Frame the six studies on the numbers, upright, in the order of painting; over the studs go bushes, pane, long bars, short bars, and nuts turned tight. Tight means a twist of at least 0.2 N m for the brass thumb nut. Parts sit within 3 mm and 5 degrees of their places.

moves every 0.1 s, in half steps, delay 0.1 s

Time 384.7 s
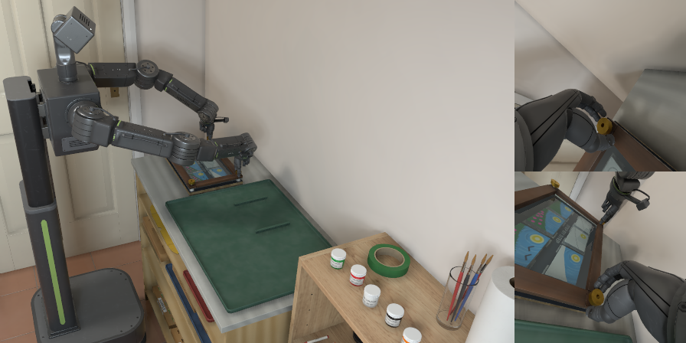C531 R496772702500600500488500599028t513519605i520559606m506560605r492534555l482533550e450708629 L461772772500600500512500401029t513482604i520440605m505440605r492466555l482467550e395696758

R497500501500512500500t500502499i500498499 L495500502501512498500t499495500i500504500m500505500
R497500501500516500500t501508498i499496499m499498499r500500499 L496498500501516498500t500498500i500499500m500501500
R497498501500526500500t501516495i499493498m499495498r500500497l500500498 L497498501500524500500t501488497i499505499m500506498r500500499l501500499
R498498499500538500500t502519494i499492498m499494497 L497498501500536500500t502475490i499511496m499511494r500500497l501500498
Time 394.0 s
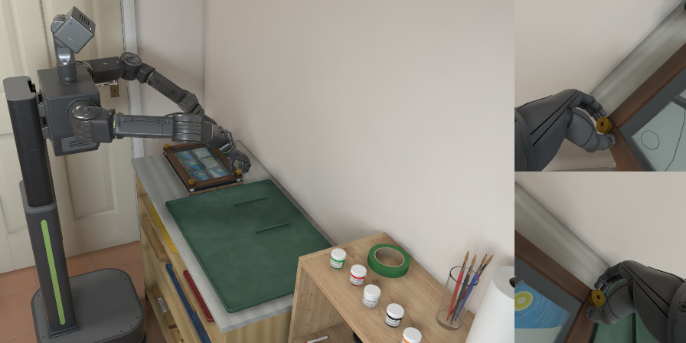C531 R496773703499600498583502556031t512517604i520560605m505561605r491534553l482532547e453691629 L461772772499600499416499445031t513482605i520439605m506439605r492466553l482467548e374699781

R499496497503400499500r500500502 L500496500503396499500
R502496501503406499500l500500501e496552477 L498498499502402501500r500500502e562504440
R501494503505408498500l500500501e491586479 L496500500502404501500e571490433
R500496500504408500500r500500501 L496500500502406501500e572476423
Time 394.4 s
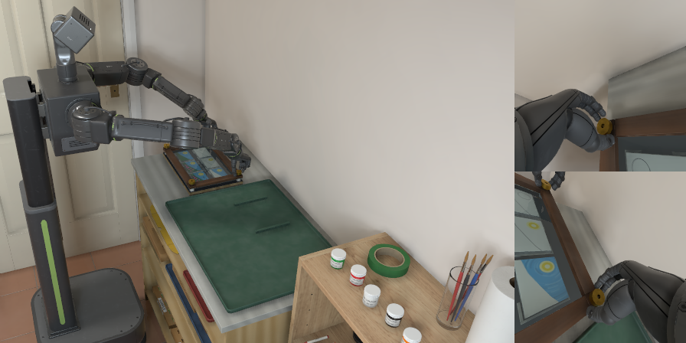C531 R496772703500600498549502587030t512518604i520560605m505561605r491534554l482532549e453693625 L461772772500600499451499413031t513482605i520439605m506439605r492466555l482467550e380701776

R499498497504404501500 L494498498502402501500e575476411
R497498497502408501500l500501501 L496496499500406500500e569488409
R494498500504432500500 L496494499500432500500
R493498502503460499500 L498494499500460500500
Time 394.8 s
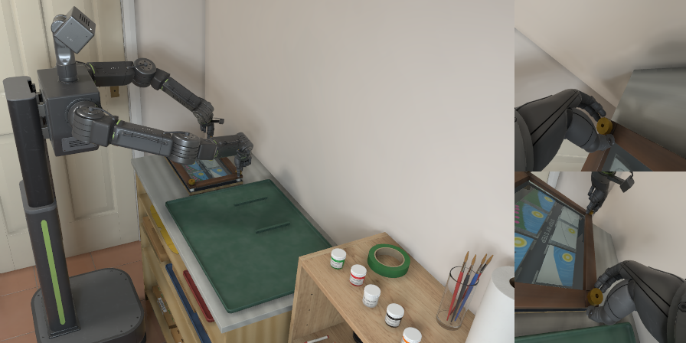C531 R497772703500600499498501600030t512518604i520560605m505561605r491534555l482533550e451707628 L461772772500600500504500400031t513482605i520439605m506439605r492466555l482467550e393697761

L496496499
hold
hold
R496498499500500500500
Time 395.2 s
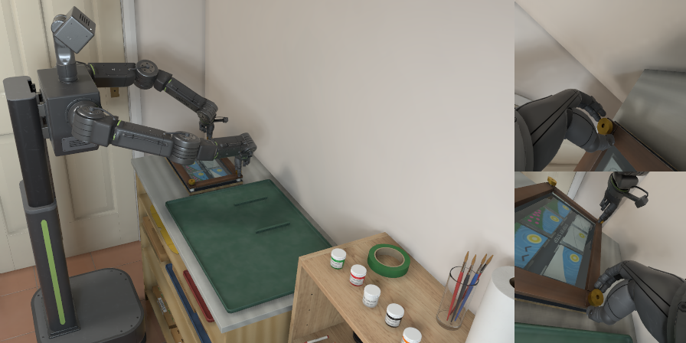C531 R496772703500600500490500600030t512518604i520560605m505561605r491534555l482533550e450708630 L461772772500600500511500401031t513482605i520439605m506439605r492466555l482467550e394697759

hold
hold
L496500500
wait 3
R497498501500504500500t500502500i500498500m500497500 L496498500500504500500t500496500i500502501m500504500
R497498501500508500500t500504500i500496500m500495500 L496498500500508500500t500495500i500504501m500505500
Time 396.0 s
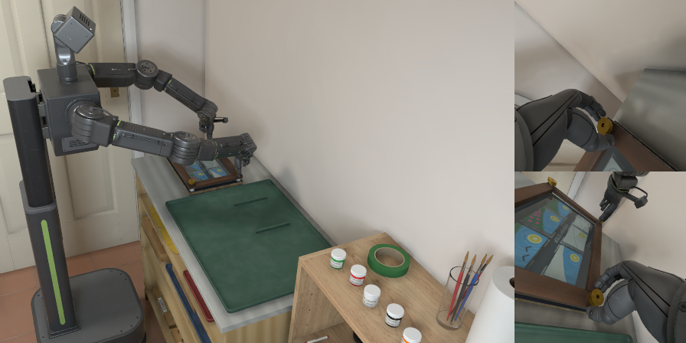C531 R496772703500600500491500600030t512518604i520560605m505561605r491534555l482533550e450708630 L461772772500600500511500401030t513482605i520439605m506440605r492466555l482467550e394697759

R496498500500512500500m500495500 L496498500500514500500t500495500i500504500m500505500
R496498499500518500500t500503500i500496500m500495500 L496498500500518500500t500499500i500502500m500501500
R496498499501528498500t501500500i500501500m500499500 L497498501500528500500t500491498i500504499m500503499r500500499e490484515
R498498499501542498500t501508498i500498499m500497498r500500499l501500499 L497498501500540500500t501480493i499509497m499508496r500500497l500500498
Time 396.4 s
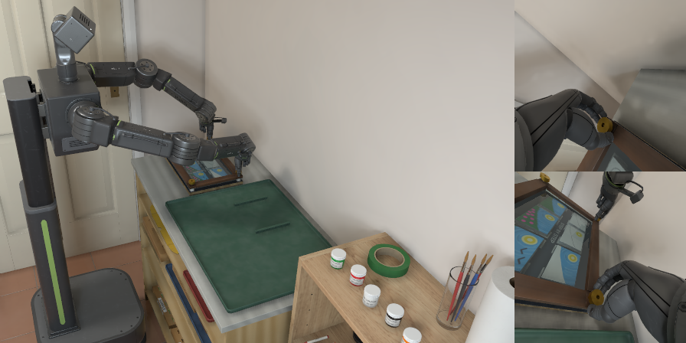C531 R496772703500600500500500600022t512521604i520556605m505555605r491534555l482533550e451707627 L461772772500600500502500400022t513478605i520443605m506444605r492466555l482467550e393696762

R498498499498562499500t502518495i499493498m499492497r500500498l501500498 L497498501500562500500t503470487i498514495m499513494l501500498
R496498500500580500500t501514496i499494498m499494497 L497498503500582500500t503468485i498514495m499514494
R496496500500594500500t502515495i499493498m500493497r500500498l501500498e509444488 L495498502500596500500t503468486i498515495m500515494r500500498l501500498
R493498502502600501500t502518494i499491498m500492497r500500498l500500498e504462495 L495498502498602499500r500500498e444490568
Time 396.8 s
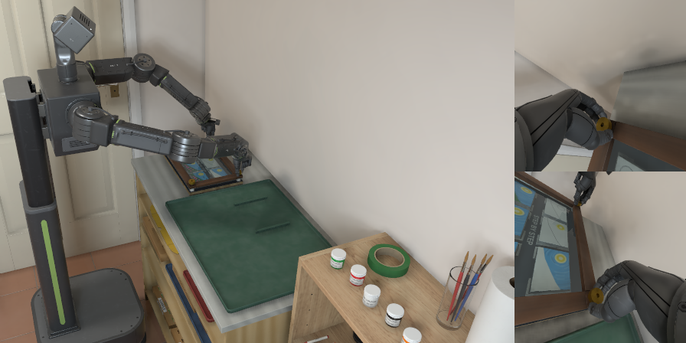C531 R497773702500600498537501593018t512524603i519556604m505554604r492534553l483533548e452700623 L461772772500600500464500407017t515475604i519446604m505446604r492466552l483467548e388692769

R493498502502602501500t503521492i499489497m500490496r500500498e501492503 L497498503498604499500t501469486m500514494r500500498l500500498
R495496502503610499500t503524491i499487496m499488495r500500498l500500498 L497498501498612499500t499473488i499512496m499512495r499500498l500500498
R497496503501622496500t505527489i498486495m499486494r500500498 L496498500500624500500t498479492i499509497m499509496r499500498e438506555
R497496503501624496500t505527488i498485495r500500498l500501498 L496498500500624500500t498484494i500506498m500506497r500500498l500500498
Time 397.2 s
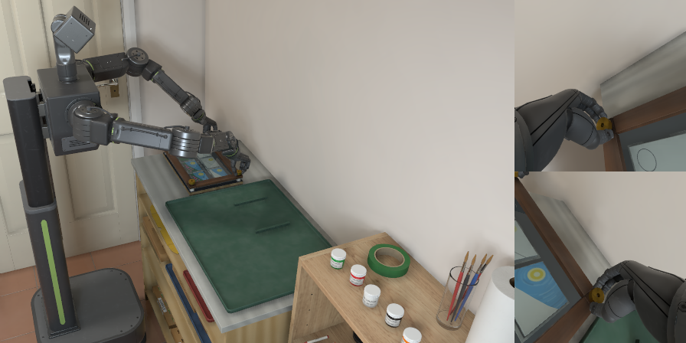C531 R496773702499600499582502558017t511525603i520555605m504554604r492534551l482533546e452700624 L461772772499600500418499442017t514476604i520446605m505446605r492466550l482467545e379690778

R497496501501614496500t506530487i497482494m500483493r500500498e497518563 L496498500499614497500t498487496i499505499m500505498r500499498l500499498
R497496501501602498500t506530486r500501498l500501498 L496498500499602497500t498490497i499505499m500505498
R498496499501594498500t506528488i498484495m500485494r500501498e494506577 L498498499499594497500t499484495i499509498m499510497
R496498500500592500500t505524490i499488496m500489495e490496586 L500498500500592496500t500481493i499511497m500512496r500499499l500499500e479564511
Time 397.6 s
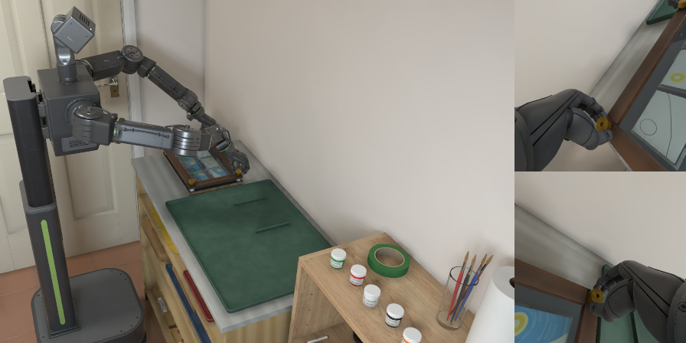C531 R496773702500600500600500503016t511524604i519554605m505552605r492535548l482534544e451702633 L460772772498600500400498498018t513475604i520444605m505444605r492465548l482466543e374690782

R496498500498592499500t505519494i499491497m500492497r500501499l500501499e486482598 L500498500500592496500t502475490i498514495m500515494e476600506
R496498500497592501500t504512497i499494498m501496498r500501499e481478606 L497498501499592497500t502476490i498511496m500513494
R498498499497594501500t503508498i499496499m500497499e472482611 L497498503499596497500t502477491i499509497m499511495r500499499l500499499e515592472
R498498499500586500500t503506499i499497499m500497499e470488606 L497498501499588497500t501479492i499508497m499510496
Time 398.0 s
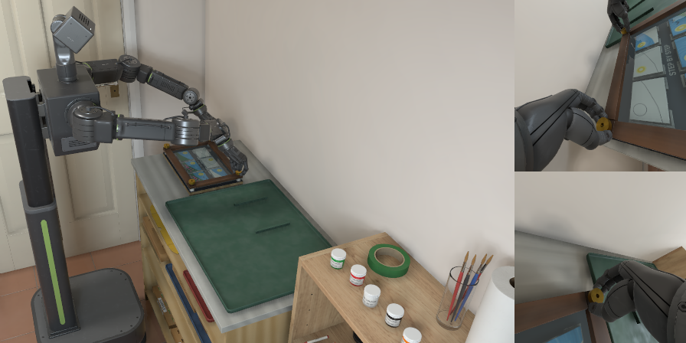C531 R496773702500600500590500456018t512523604i520555605m505554605r492536547l482535543e449699647 L461772772499600501411498546017t514475604i520446605m505445605r492464547l482465543e371704782

R498498499500560500500i499496499 L496498499497562497500t500480493
R496496499500534500500t504512497i499494498m500495498r500500501l500500501 Lt499482494
Rt504520494i499491498m500492497 Lt499483494m500509496
R496498499t505524492i499489497m500490496 Li499508498
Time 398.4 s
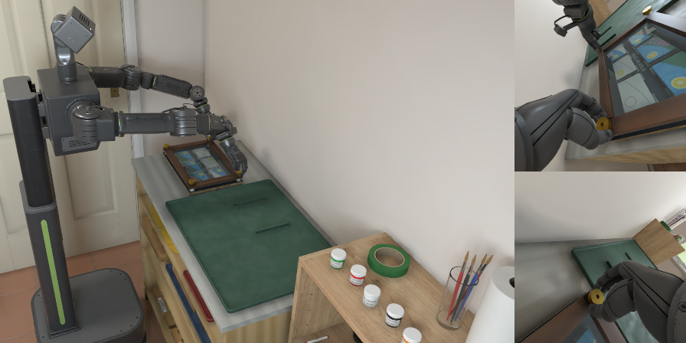C531 R496772702500600500575500434018t511523604i519554605m505553605r492536548l481535543e446697655 L461772772500600500426500567017t513475604i520446605m505445605r492464547l482465542e374709779

Rm500490496r500500499l501500500
Rt505521493 Lt501480493i498509498m500511496
Rt505518494i499492497m499492497l500500499 Li498510497
Rt505514496i499493498m499494498
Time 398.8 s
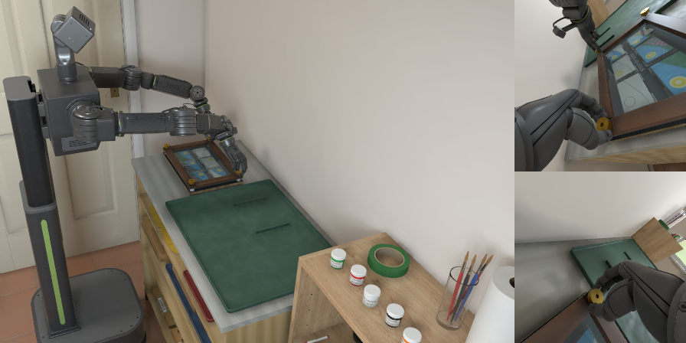C531 R496772703501600500575500434017t511523604i520554605m505553605r492536547l482535543e446698656 L461772772500600500426500568017t513475604i520446605m506445605r492464547l482465542e374709779

Rt505511497i499495498m500496498 Lt501481493i499509497
Rt504510498i499496499m500496499 L500496496t501483494i499508497m499510496
Rt504509498m500497499
Rt504511498i499495499m500496499 Li499507498
Rt504511497 Lt501481493i499508498
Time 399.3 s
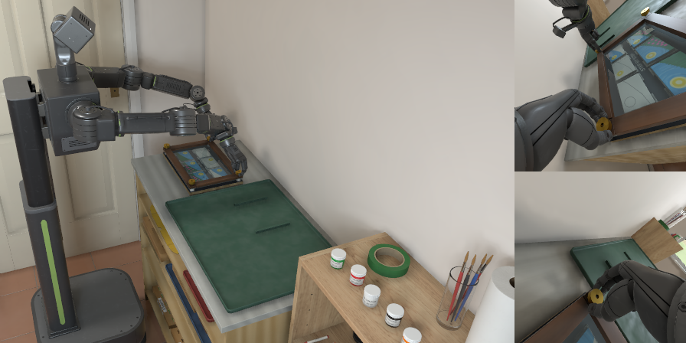C531 R496772703501600500575500434019t512523604i520554605m505553605r492536547l481535543e446698656 L461772772500600500426500568017t513476604i520446605m505445605r492464547l482465542e374709779

Lt502480493m500510496
Rt504509498i499495499m500496499
R496498499499500502500t503507499i499496499m500497499 Lt501483495i498507498m500509497
R498498499499488502500t501503500i500498500m500499500 L499496497500488500500t500493498i499503499m499504499
R498500499499472502500t500500499i500501500m500501500 L501496498502470501500t499500500i500499500m499500500
R498500499499444502500t500499500e515476461 L501498498502442501500t500501500m500498500
R498500499499420502500t500499500i500502500m500502500 L500498500502418501500t500501500i500498500m500498500
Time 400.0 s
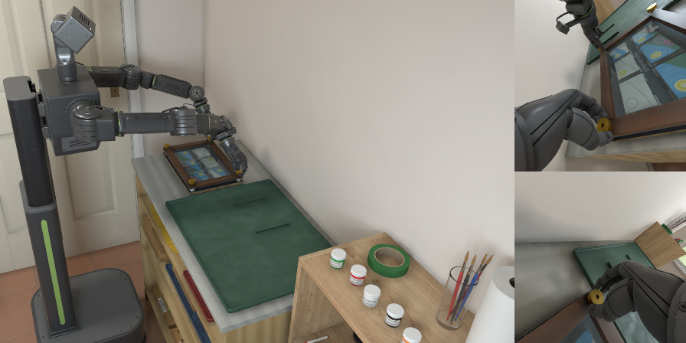C531 R496772703500600500583499444021t512521604i519556606m505555606r492536547l481535543e447696653 L461772772499600501418499558021t512478605i520445605m505444605r492464547l482465542e372708780

R498498499502402501500t500498500i500503500m500502500 L498498499500402500500t500501500i500498500m500497500
R497498497502396501500t500496500i500505500m500505500 L495498496498396499500t500503500i500496500m500496500
R496498499502396501500t501497500m500506499r500498502l500500501 L496498494497394497500m500497500
R495498496499392502500m500504499r500498505l501498504e513496415 L496498494499390497500r500500501l500500501
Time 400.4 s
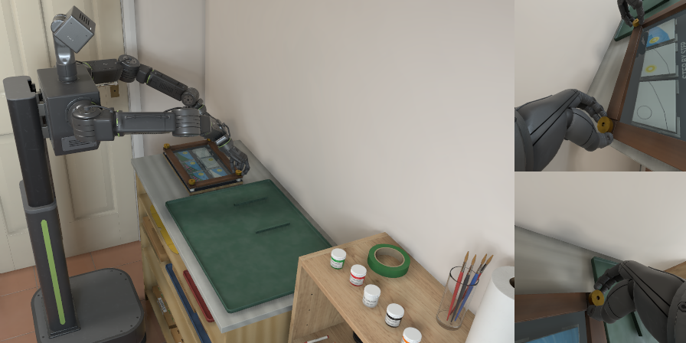C531 R497772703500600500600500494029t512518605i519560606m505560606r492535547l481535543e451691641 L461772772498600501400498508027t512480604i520441605m505440605r492464547l482465542e370699784

R496498499499380502500t501500500r500499504l500499503 L499496497499376497500r500503503l500502504
R496500499500374500500r500500503l501498505 L503494499501372496500t500501500i500499500m500499500r500502505l500501503
R499500497502380501500r500500502l500500503e503510441 L503494499502376494500r500501503l501502505
R499498497503392499500 L502496501503388497500r500500502l500500503e551518455
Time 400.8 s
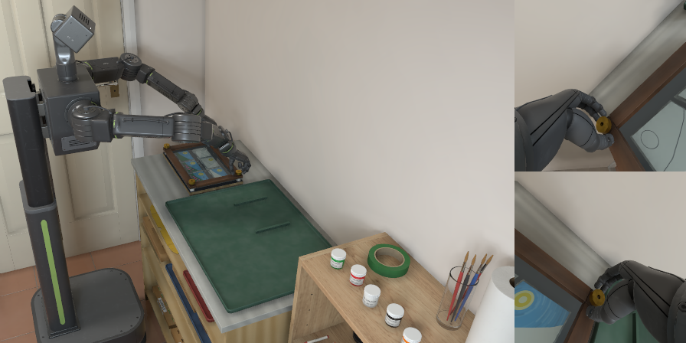C531 R496773703499600498583502556031t513518605i519561606m505561605r492534552l482533548e452691629 L461772772499600499416499445029t512482604i520440605m505439605r492466551l482466546e374699781

R501496498504402500500r500500502l500500501 L497498501503398499500r500499503
R502494501503408499500l500500501 L497498501502402501500l500500501e561502442
R501494503503410499500r500500502e492580482 L496498499502404501500r500500503l500500501e569490432
R500496500503410499500 L496498499502406501500r500501502l501501502e572478423
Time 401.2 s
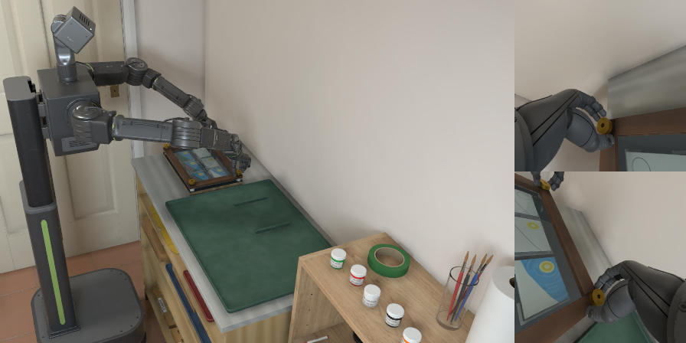C531 R496772703500600498544502590031t513518605i519561606m505561605r492534554l482533549e452696625 L461772772500600499456500410030t512482604i520439605m505439605r492465554l482467548e383700774

R497498497502404501500r500500502l501499501 L496498499502404501500e574482413
R498498495504408501500 L496496499502408501500e569486409
R494498500504432500500 L496496499500432500500
R493498502504460500500 L496494499500460500500
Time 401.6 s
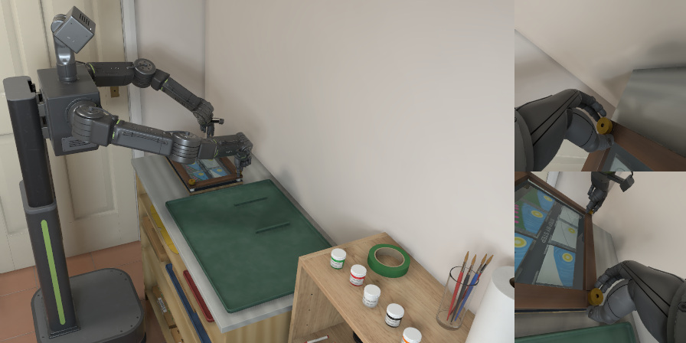C531 R497772703500600499503501600031t513518605i519561606m505561605r492534556l482533550e451705626 L461772772500600500499500400030t512482604i520439605m505439605r492466555l482467550e391698764

L496496499
hold
hold
hold
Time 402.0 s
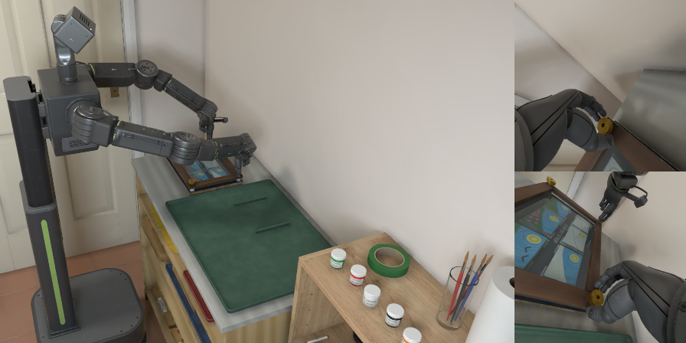C531 R496772703500600500491500600031t513518605i519561606m505561605r492534556l482532550e450708629 L461772772500600500511500401030t512482604i520439605m505439605r492466555l482467550e394697759

hold
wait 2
L495498502
hold
hold
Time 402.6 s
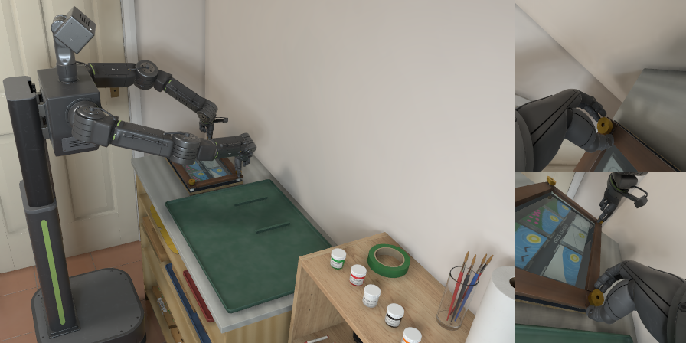C531 R496772703500600500491500600031t513518605i519561606m505561605r492534556l482532550e450708629 L461772772500600500511500401030t512482604i520439605m505439605r492466555l482467550e394697760

hold
Rt500501500i500499500 Lt500499500
R496498499500504500500t500505500i500494500m500495500 L496500500500504500500t500495500i499505500m500505500
R496498499500508500500 L496500500500508500500e497494501
R496498499500514500500t500505500i500495500 L496498500500514500500t500495500i500505500m500505500
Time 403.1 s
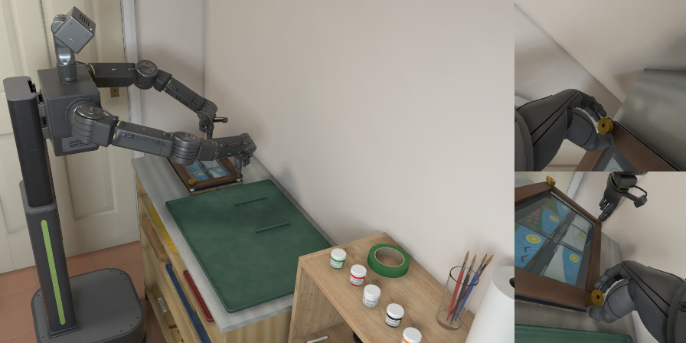C531 R496773703500600500493500600024t513521605i519557606m505558605r492534556l482532550e450708629 L461772772500600500509500400024t512479605i520443605m505443605r492466555l482467550e394697760

R496498500500518500500t500501500i500499500m501500500 L496498500500518500500i500501500m500501500
R497498501500528500500t501511497i500495498m500497498r500500499l500500499 L497498503500528500500t501487496i499505498m500504498r500500499l500500499
R497498501498540499500t502523492i499489496m500491496r500500497l500500498 L497498503500540500500t502478492i499509497m500508496r500500497l500500498
R497498501498562499500t502521493 L497498503500560500500t503474489i499511496m499510495l501500498
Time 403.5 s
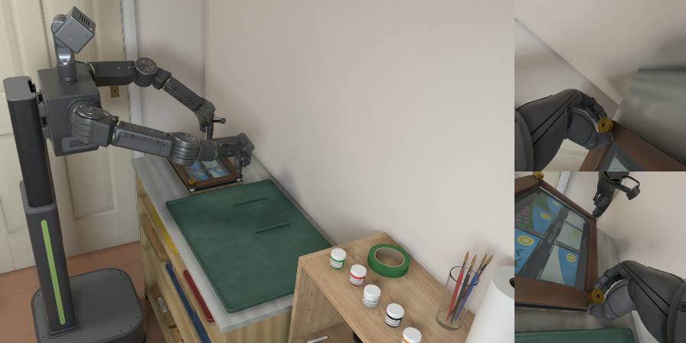C531 R496773703500600500506500600019t513523604i520554605m505555604r492534555l482533549e451706626 L461772772500600500496500400019t513477604i520445605m505446604r492466554l482467549e392695763

R497498501498580499500t502521493i498490497l501500498 L497498503500580500500t503472488i499512496m499510495l501500498e464470550
R496498500500594500500t503524491i498488496m499490497r500500498l501500498e508448486 L497498503498596499500t503469486i498515495m499512495r500500498l501500498
R496498500502598501500t504527488i498486495m499489496r500500498e504472491 L499498502498602499500r500500498l500500498e445488565
R496498500504602500500t504529487i498485495m499488495r500500498l500500498e500502496 L499498502498604499500t503468485i497517494m500512495r500500498l500500498
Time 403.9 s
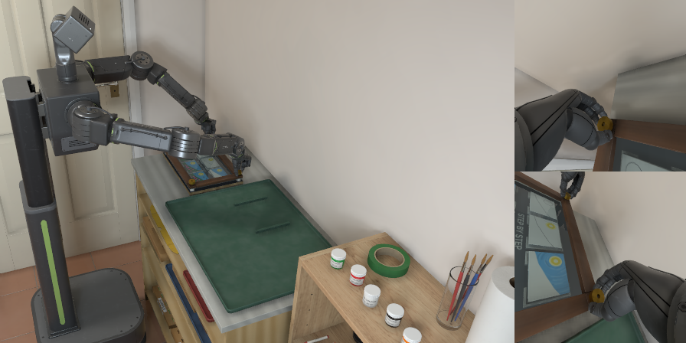C531 R496773703500600498544502590017t512525604i520554605m505555604r492534552l483533547e452700623 L460772772500600500458500409016t513475604i520445605m504447603r492466552l483467547e388691769

R497498501503610499500m499487494r500500498l500500498 L500498500500612500500t503470487i498516495m501511496r500500498l500500498
R500496500501622496500t504525489i497486495r500500498 L498498499500622500500t502473489i498514496m501509497r500500498e439502554
R500496500501622496500t504522491i497487495m500488495r499500498l500500498 L496498499498622499500t502476491i499511497m500507498l500499498
R501496498501614496500t504519493i498489496m501491497r499501498 L496498499499612497500t501481494i498509498m500505498r499499498
